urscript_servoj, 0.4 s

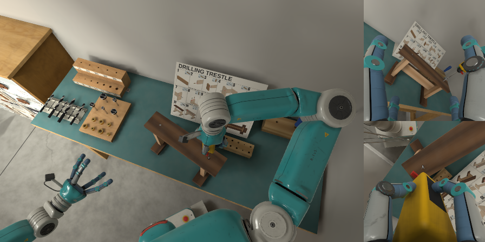R joints 88 79 -58 131 -65 97 -56, 315 -261 361, -1 -1 -100, 64 -77 0, 34, tips 0 -25 122, 23 0 122, 0 23 122, -24 0 121. L joints 87 77 -114 130 -89 -32 -11, 419 132 309, 45 -89 -8, 5 -7 100, 126, tips 0 73 123, 73 0 123, 0 -73 123, -73 0 123. Torso joints 570. Base. Camera 116 -114 1025, 42 -13 -90, -42 -91 -7
servoj([1.5310, 1.3765, -1.0188, 2.2806, -1.1380, 1.6887, -0.9779]) # right
rq_move(186) # right
set_thumb([0.000, -0.025, 0.122]) # right
set_index([0.023, 0.000, 0.122]) # right
set_middle([0.000, 0.023, 0.122]) # right
set_ring([-0.024, 0.000, 0.121]) # right
servoj([1.5131, 1.3456, -1.9943, 2.2609, -1.5617, -0.5598, -0.1873]) # left
rq_move(0) # left
set_thumb([0.000, 0.073, 0.123]) # left
set_index([0.073, 0.000, 0.123]) # left
set_middle([0.000, -0.073, 0.123]) # left
set_ring([-0.073, 0.000, 0.123]) # left
set_torso([0.570])
set_base([0.000, 0.000, 0.0000])

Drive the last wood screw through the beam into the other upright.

servoj([1.5099, 1.3767, -1.0254, 2.2943, -1.1606, 1.6729, -0.9756]) # right
rq_move(216) # right
set_thumb([0.000, 0.015, 0.090]) # right
set_index([-0.024, 0.000, 0.073]) # right
set_middle([0.000, -0.025, 0.073]) # right
set_ring([0.023, 0.000, 0.074]) # right
